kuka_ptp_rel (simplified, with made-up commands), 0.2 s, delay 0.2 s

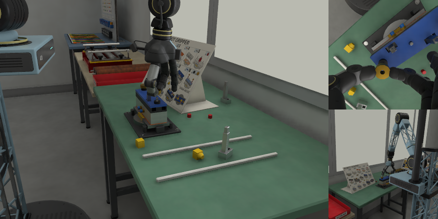R joints 13 29 -6 125 8 31 -84, 538 -154 143, -7 5 -100, 53 85 0, 22, tips 0 -25 157, 30 94 176, 0 20 160, -30 95 176. Torso joints 605. Base. Camera 371 -1009 423, 20 91 -36, 98 -21 1

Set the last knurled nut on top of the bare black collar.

PTP_REL {A1 0.98, A2 0.56, A3 0.70, A4 -0.59, A5 0.64, A6 0.87, A7 -0.91}
GRIP(6.8)
